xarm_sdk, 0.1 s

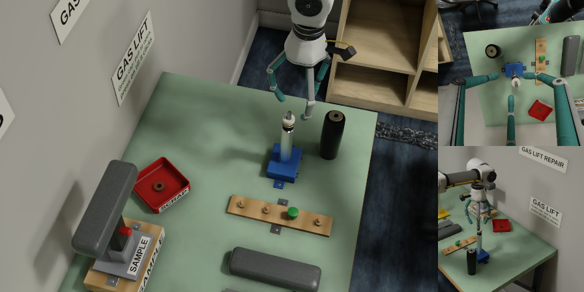R 598 -87 233, 0 0 -100, -15 99 0, 63, tips 0 -38 199, 33 19 200, -33 19 200. Camera -22 435 1160, 53 -27 -80, -50 -87 -3
arm.set_servo_cartesian([597.5, -86.9, 232.7, -179.8, 0.2, -171.4])
arm.set_gripper_position(305)
arm.move_thumb(0.0, -38.1, 199.5)
arm.move_index(32.7, 18.8, 199.7)
arm.move_middle(-32.6, 18.9, 199.8)

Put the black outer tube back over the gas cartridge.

arm.set_servo_cartesian([583.5, -154.4, 229.6, -179.8, 0.0, -171.4])
arm.set_gripper_position(314)
arm.move_thumb(0.0, -38.6, 199.4)
arm.move_index(33.6, 19.4, 199.7)
arm.move_middle(-33.5, 19.4, 199.8)
